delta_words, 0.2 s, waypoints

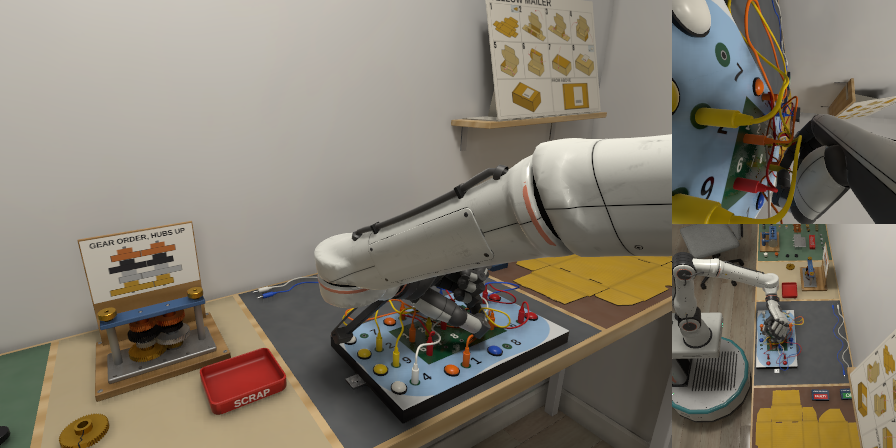R 238 364 583, 82 57 -9, 20 -12 97, 0, tips 24 55 154, 27 77 156, 9 61 103, -14 57 92, -30 56 83. Base. Camera 419, -1 31 95, 100 3 0

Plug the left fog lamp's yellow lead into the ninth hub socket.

R right 1 down 11 near 1t502512494i502488493m500500490r500501491l501502492 B501500500
